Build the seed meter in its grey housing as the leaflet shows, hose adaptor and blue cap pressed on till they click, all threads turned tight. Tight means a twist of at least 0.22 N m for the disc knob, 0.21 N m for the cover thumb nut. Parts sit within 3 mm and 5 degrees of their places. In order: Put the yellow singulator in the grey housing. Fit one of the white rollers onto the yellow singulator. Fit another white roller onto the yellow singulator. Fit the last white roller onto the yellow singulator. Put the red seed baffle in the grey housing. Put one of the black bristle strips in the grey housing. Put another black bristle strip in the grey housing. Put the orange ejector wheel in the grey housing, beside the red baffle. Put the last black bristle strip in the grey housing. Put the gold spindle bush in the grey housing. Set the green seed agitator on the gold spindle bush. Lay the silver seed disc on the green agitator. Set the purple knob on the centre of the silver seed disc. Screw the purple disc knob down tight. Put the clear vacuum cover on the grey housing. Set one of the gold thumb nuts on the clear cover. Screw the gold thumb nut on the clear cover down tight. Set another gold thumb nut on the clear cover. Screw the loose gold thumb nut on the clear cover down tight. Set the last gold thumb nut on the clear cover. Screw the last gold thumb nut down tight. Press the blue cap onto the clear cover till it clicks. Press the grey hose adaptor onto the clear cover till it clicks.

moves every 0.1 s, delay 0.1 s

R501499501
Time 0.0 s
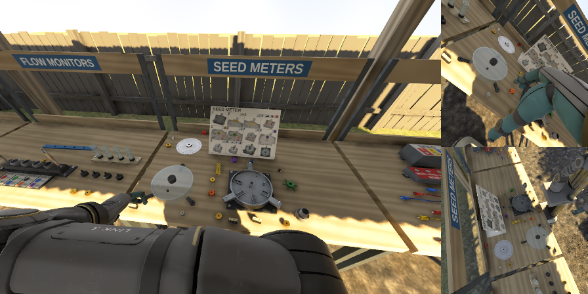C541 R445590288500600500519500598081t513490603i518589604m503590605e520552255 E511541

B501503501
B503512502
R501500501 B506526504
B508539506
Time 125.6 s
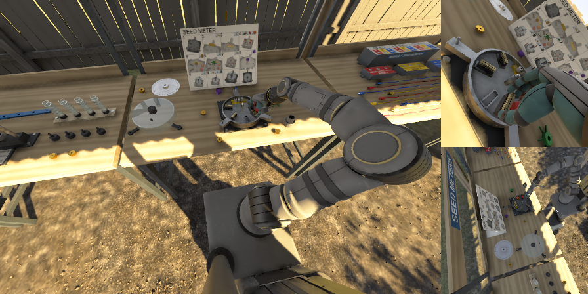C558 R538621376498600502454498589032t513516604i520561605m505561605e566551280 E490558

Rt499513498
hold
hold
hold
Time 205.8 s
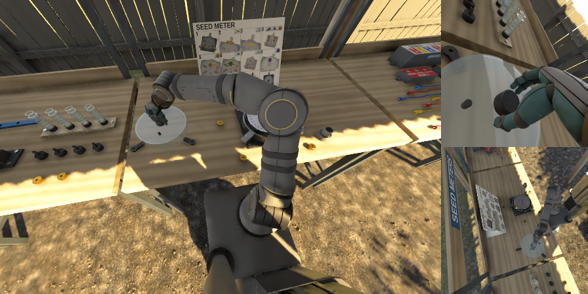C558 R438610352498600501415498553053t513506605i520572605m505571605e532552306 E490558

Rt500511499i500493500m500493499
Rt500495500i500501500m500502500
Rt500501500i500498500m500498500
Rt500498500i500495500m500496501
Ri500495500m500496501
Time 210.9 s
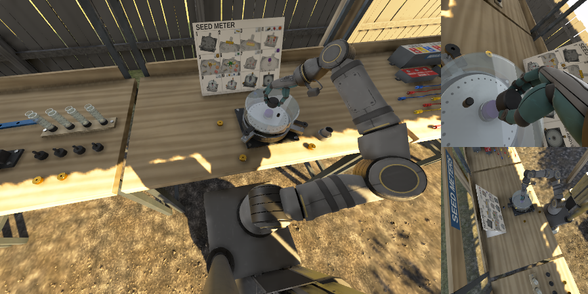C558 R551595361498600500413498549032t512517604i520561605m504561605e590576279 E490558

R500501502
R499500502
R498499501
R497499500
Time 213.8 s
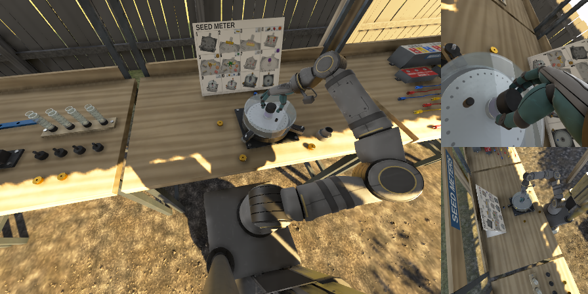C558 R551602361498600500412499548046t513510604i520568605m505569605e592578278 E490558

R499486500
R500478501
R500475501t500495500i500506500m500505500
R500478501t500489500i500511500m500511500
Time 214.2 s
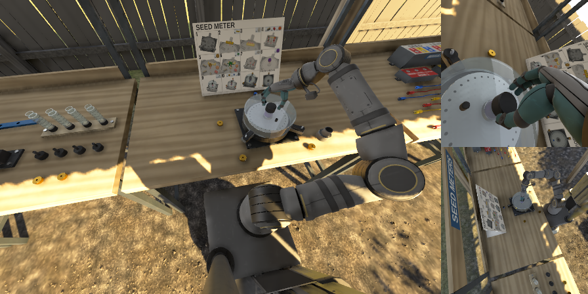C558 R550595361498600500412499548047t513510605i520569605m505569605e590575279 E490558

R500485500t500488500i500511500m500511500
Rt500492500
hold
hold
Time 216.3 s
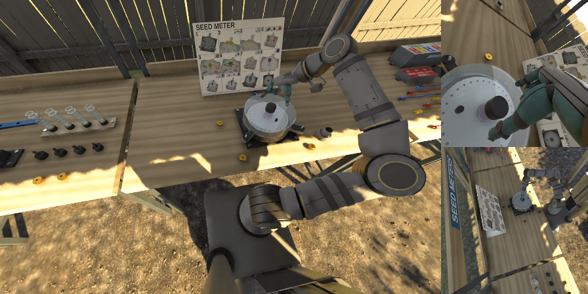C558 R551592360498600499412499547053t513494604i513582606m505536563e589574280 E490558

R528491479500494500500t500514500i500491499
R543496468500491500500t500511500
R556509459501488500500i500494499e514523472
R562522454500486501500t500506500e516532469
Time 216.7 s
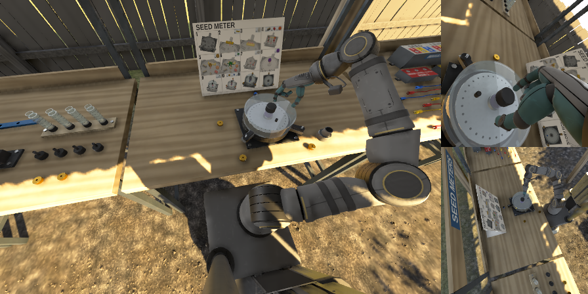C558 R563590351498600500408498539032t513509605i512572605m505536563e592578274 E490558

R565537452500486501500i500494500
R565546452500486500500t500502500e509529464
R558551457500487500500t501512499i502487499m500500498e504522466
R547550464500489499500t500501500i500498500m500500499e500512471
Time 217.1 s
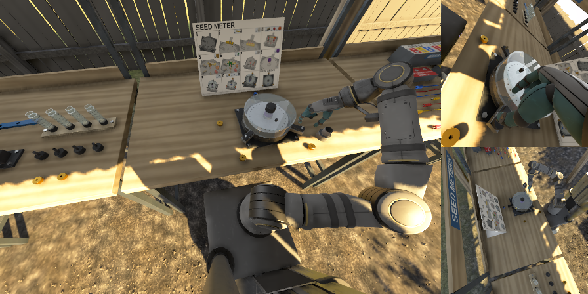C558 R585604335497600501403497524023t513514604i513564605m505537562e596588261 E490558

R531541476499492500500t500499500i500501500e499507481
R516530487m500500501
R506516496t500497500
R501507500
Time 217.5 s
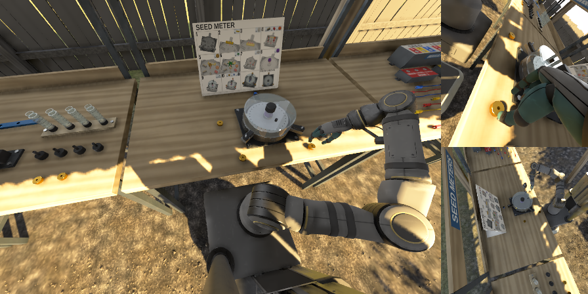C558 R593615328496600501402496517024t513514604i513565605m505536562e596591257 E490558

hold
R499500501
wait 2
R499506502
R499513504500500499500
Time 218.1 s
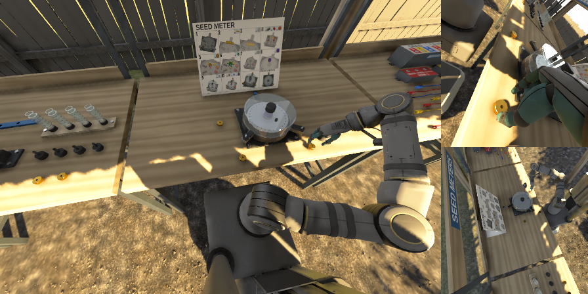C558 R593616328497600500401497517025t513513604i513565605m505536562e596591256 E490558

R499519505
R499519503t500502500i500499500
R499515502t500504500i500497500
R500510501t500502500i500499500
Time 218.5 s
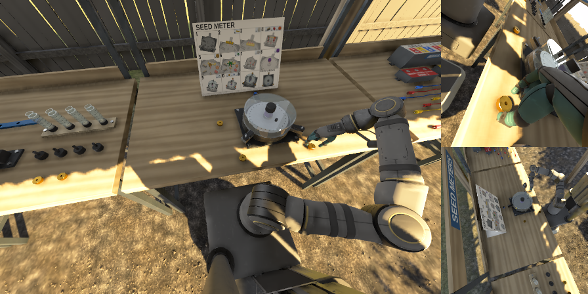C558 R593622329498600500401498517025t513513604i513565605m505536562e596593256 E490558

R500505501t500503500i500497500
Rt500499500i500500501
Rt500499500
Rt500501500i500499500
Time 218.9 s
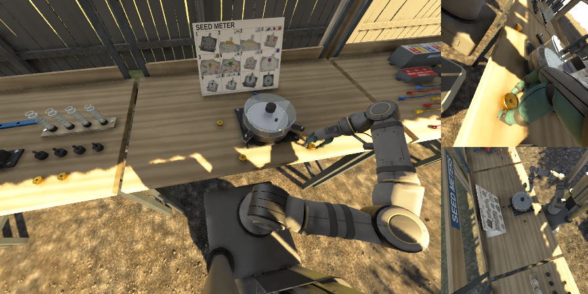C558 R593624329498600500401498517022t513515604i513564606m505536562e596594256 E490558

Rt500505500i500494500
hold
Rt500505500i500494500
Rt500504500i500493500
Rt500504500i500493500
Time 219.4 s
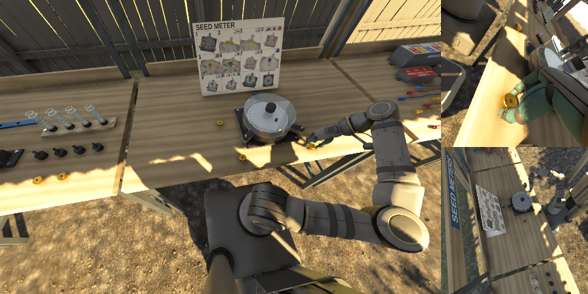C558 R593624329498600500401498517014t513520604i513558606m505536562e596594256 E490558

Rt500502500i500496499
Rt500508498i501492497m500500498
Rt501513496i502488495m500500497
Rt501514496i502487496
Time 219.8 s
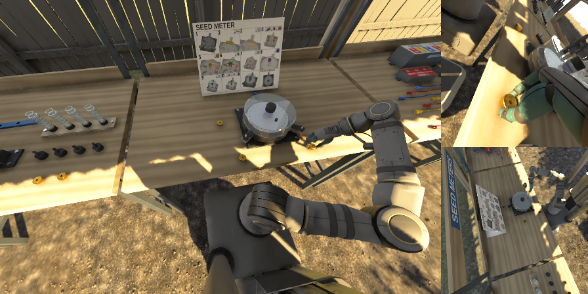C558 R593624329498600500401498517013t513521605i513555605m505537561e596594256 E490558

Rt501515496i502487496m500500497
Rm500500497
hold
Rm500500497
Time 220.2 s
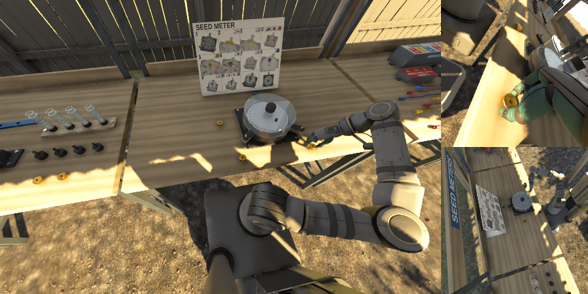C558 R593624329498600500401498517012t512521604i513555605m505537558e596594256 E490558

hold
hold
R498495503500505500500t502514496m500500498
R496489505500512500500
R493478511500524500500
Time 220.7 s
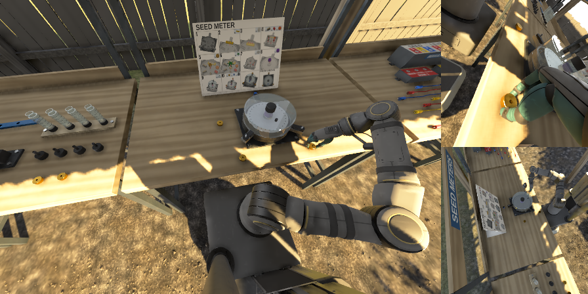C558 R593624330498600500402498518012t512521604i513555605m505537555e596594256 E490558

R491469515500534500500m500501498e491482483
R489460519500543500500e487475481
R487457521501547500500
R486461522501549500500
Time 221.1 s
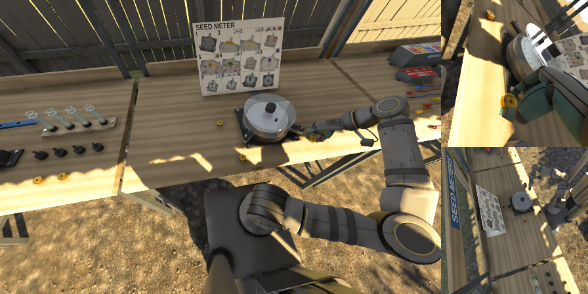C558 R590613335498600501418498557012t513522604i513555605m505538553e592585249 E490558

R486470522501549500500
R487483521501548500500
R488495520501545500500
R490504516501535500500e476473492
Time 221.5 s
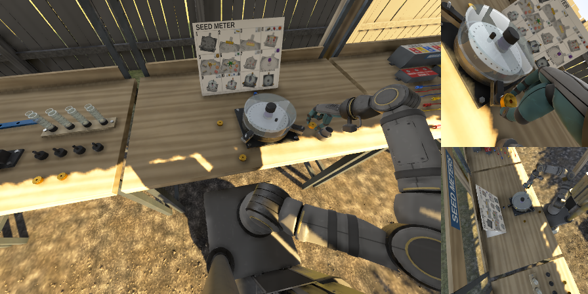C558 R586603342500600502463498593012t513522604i513555605m505538552e582571243 E490558

R493509511500525501500e487487496
R497507506500513501500e497498498
R499504503
hold
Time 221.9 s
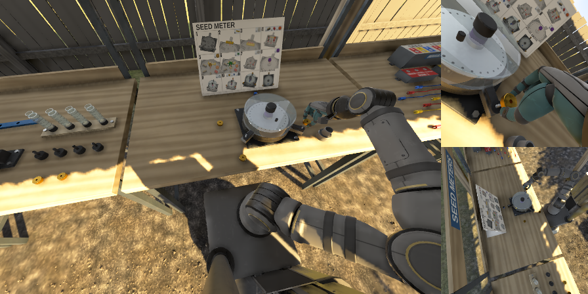C558 R583605346500600502490498599012t513522604i513555605m505538552e578567242 E490558

hold
hold
Re505506499
Re515518500
Re524530502
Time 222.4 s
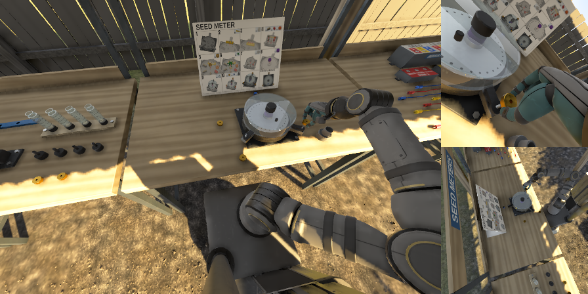C558 R583606346500600502491498600012t513522604i513555605m505538552e580569242 E490558

Re528538505
Re527541509
Re525542512
R500502502e521539512
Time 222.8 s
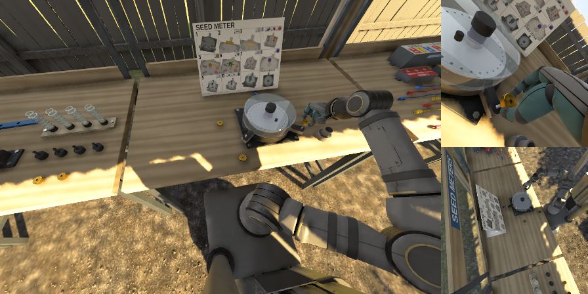C558 R583606346500600502491498600012t513522604i513555605m505538552e589583244 E490558

R500506503501500500500e513528507
R500509503502500500500
R500509502
R500507501
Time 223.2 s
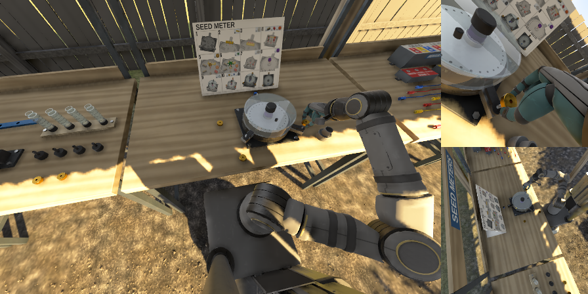C558 R583608346500600504491496599012t513522604i513555605m505538552e593590246 E490558

R500505501
R500505501
R500505501
R500505501
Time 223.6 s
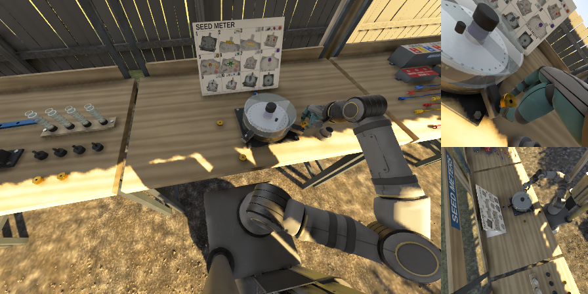C558 R584610346500600504491496599012t513522604i513555605m505538552e592591246 E490558

R499505501
R499505501500509501500
R499503501500527501500e489477491
R500501501500545500500e482460491
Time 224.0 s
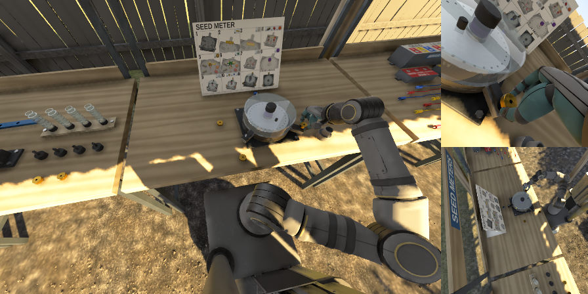C558 R583611346499600504492496600012t513521604i513555605m505538552e592591245 E490558

R499500501500555500500e478450499
R500500501501549500500t503514496
R500500501501532500500
hold
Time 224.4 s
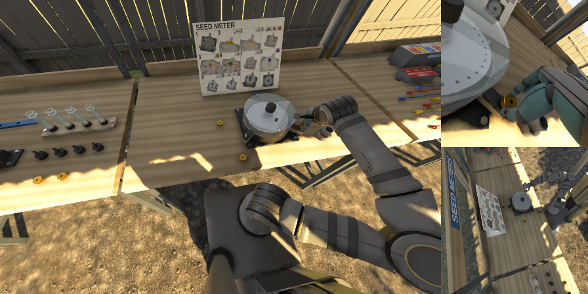C558 R584611346501600503547496588012t512521604i513555605m505538552e586576244 E490558

hold
hold
Rt503511497i501490497
Rt501504499i500496499
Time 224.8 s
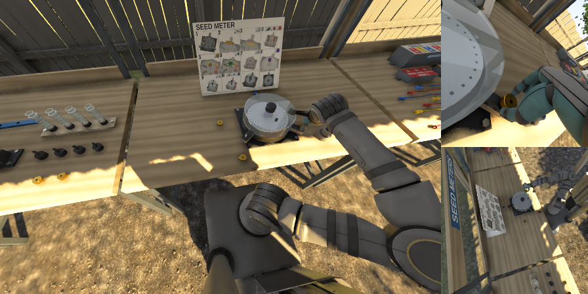C558 R584611346502600504557496582012t512521604i513555605m505538552e584573245 E490558

Rt500499500i500501500
Rt500499500i500501500
Rt500499500i500502500
Rt500498500i500502500
Rt500495500i500506500m500500501
Rt501495500m500499505
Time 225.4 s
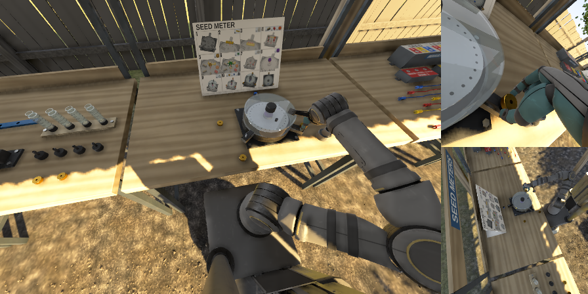C558 R584611346502600504557496582017t512518604i513558605m505538552e584573245 E490558

Rt501498500
Ri500502500m500500505
R500500501500498500500m500500505
R499499501499483500500m500500505
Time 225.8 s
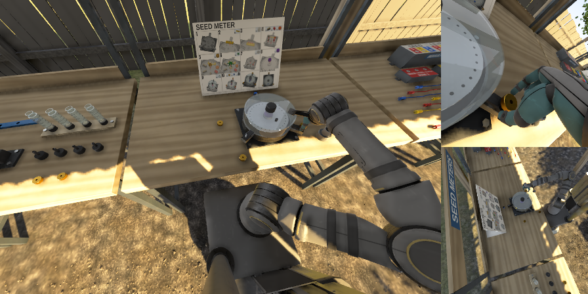C558 R584611346502600504557496582022t513515604i513563605m505537558e584573245 E490558

R498499500498466500500t500498501i500503500
R493499499499466500500t500492501i500508500
R486500497500479500500t500492500i500508500
R483500494
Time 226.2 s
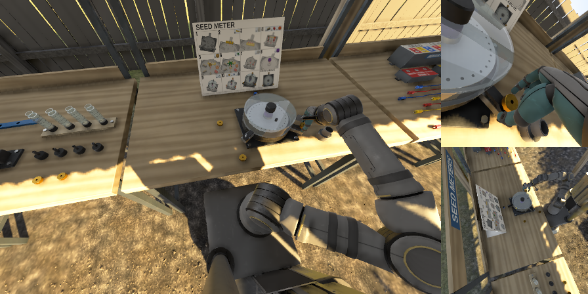C558 R582611346501600503528497596028t512511605i513568605m505537562e588581243 E490558

R484500490
R497501486e498510488
R511501484e498514485
R522500483
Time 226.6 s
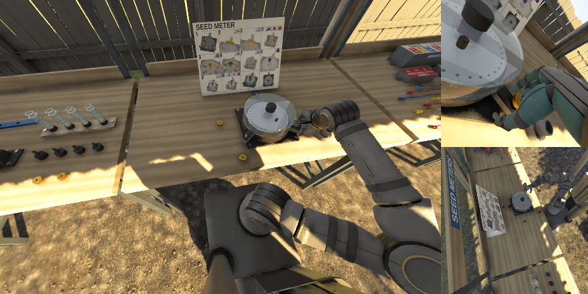C558 R579611342501600504526496597034t512507604i514572605m505537562e587584239 E490558

R526500483
R520501481e495515484
R508500482i498487501e497516488
R492500493i499488500e503513499
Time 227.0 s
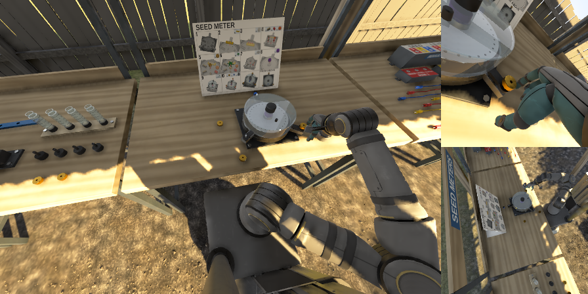C558 R586612336501600504526496597036t512507604i513576605m505537562e586588235 E490558

R482500506i499496500e507503510
R476500515i500501500e508493517
R473501519i502505500
R478501523i501513501
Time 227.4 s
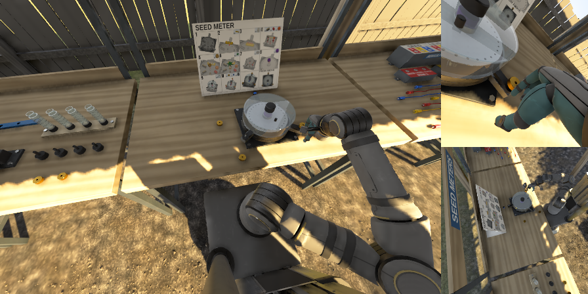C558 R580611337501600504527496596028t512507604i512559604m505537562e587591236 E490558

R492502521i501518501
R508501509i500514500
R518500495i500502500
R524500487i499497500
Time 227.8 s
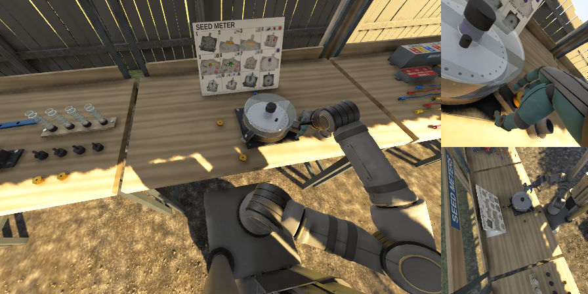C558 R579612341501600503526497597037t512507604i513576605m505537562e589588240 E490558

R525500484
R519500482i498491500
R507500482i499487501
R491500493i500490500
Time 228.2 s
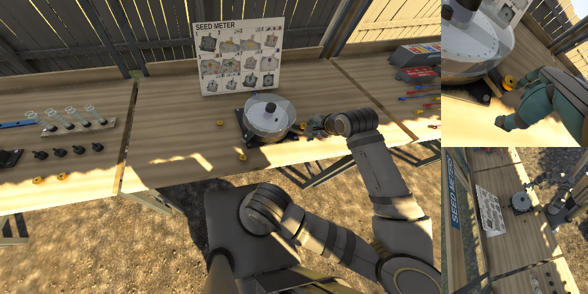C558 R586612335501600503526496597035t513507604i512572605m505537562e587592235 E490558

R481500506i500498500
R476500515i500502500
R473500519
R479501523i501513501
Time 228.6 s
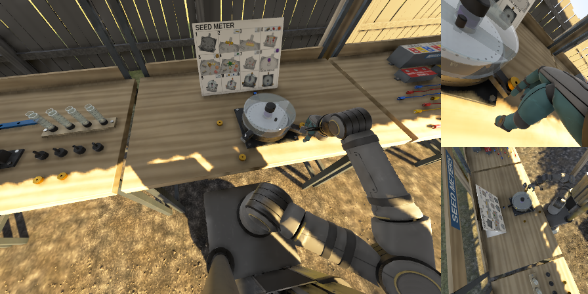C558 R579611338501600504526496596028t512507604i513558604m505537562e587589237 E490558

R492502521i501518501
R508501509i501515500e504501507
R518500496i500502500e501511494
R524500487i499497500
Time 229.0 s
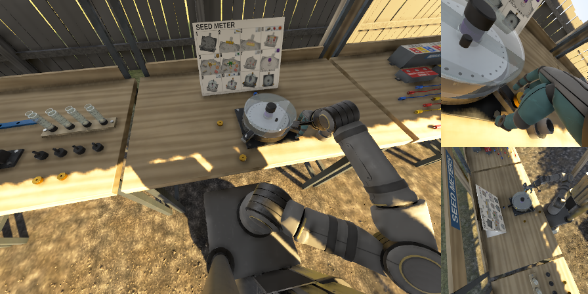C558 R578612342501600503526497597037t512507604i514577605m505537562e589586241 E490558

R525500483i499495500
R518500482i498492500
R507500482i499488500
R491500493i500490500
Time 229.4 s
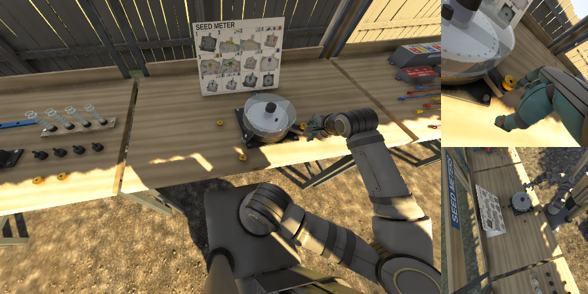C558 R586612336501600503526497597036t513507604i512574605m505537562e588591236 E490558

R482500506i500498500
R476500515i500501500
R473501519i502505501
R477501523i501513501
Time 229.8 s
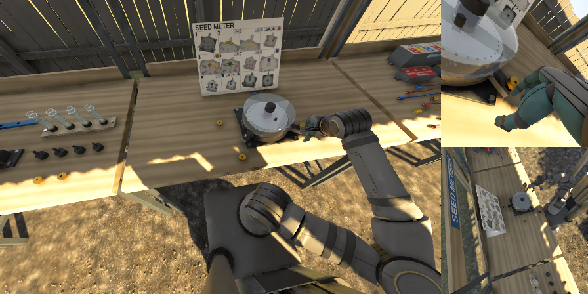C558 R581611337501600504527496596028t512507604i512558604m505537562e587590236 E490558

R491502522i501518501
R500501515i500514500
Ri500502500
Ri499497500
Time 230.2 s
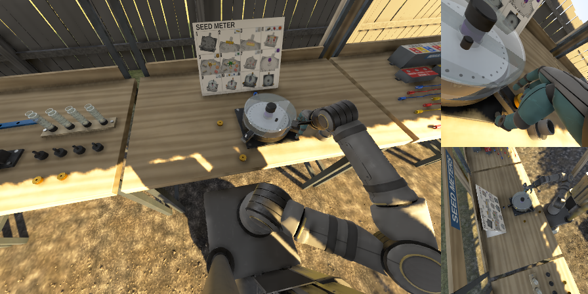C558 R577612343501600503526497597037t512507604i513576605m505537562e589586241 E490558

hold
Ri500497500
R501500500
R508500495
R517500489
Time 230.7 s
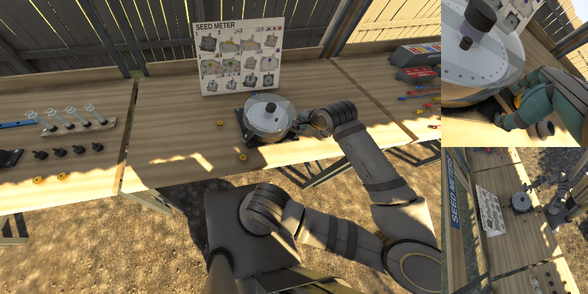C558 R577612343501600503526497597035t513507604i513572605m505537562e589585241 E490558

R524500484
R525500483
R519500481e495515484
R507500482i498487501
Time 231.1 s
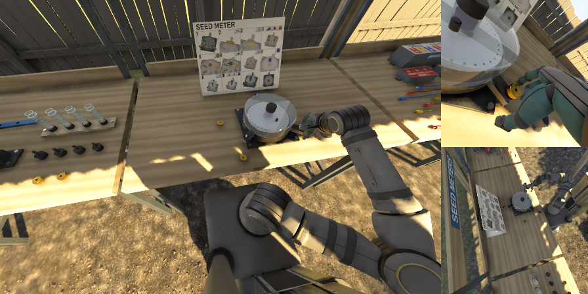C558 R585612338501600503525497597039t513507604i513581604m505537562e587591235 E490558

R492500493i499488500
R482500506i500497500
R476500515i500501500
R473500519i502505500
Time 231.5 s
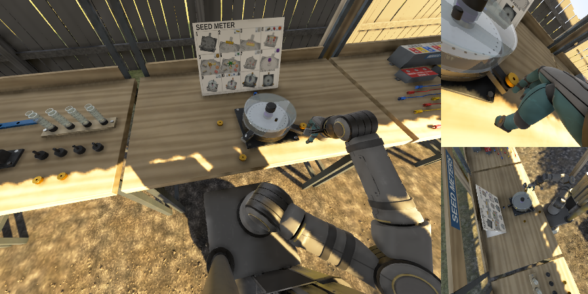C558 R584612335501600503526497596032t513507604i511567605m505537562e587591234 E490558

R478501523i501513501
R492502521499499500500i501518501
R508501509i500515500
R517500496i500502500
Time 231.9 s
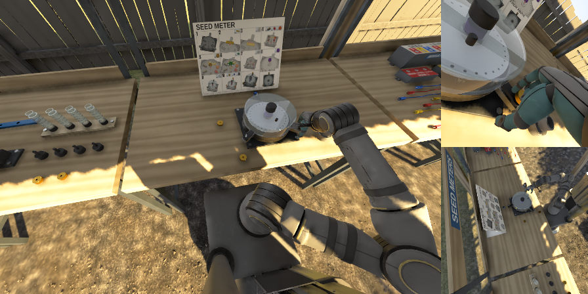C558 R577612342501600503526497597035t513507604i513574605m505537562e589586240 E490558

R523500487i499497500
R525500483
R519500482i498491500
R507500482i499487501
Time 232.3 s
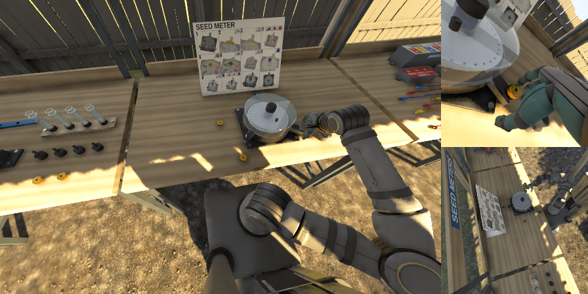C558 R584612339501600503525497597040t513507604i514582604m505537562e588589237 E490558

R492500493i500489500
R482501506i500498500
R476500515i500502500e506489515
R472500519
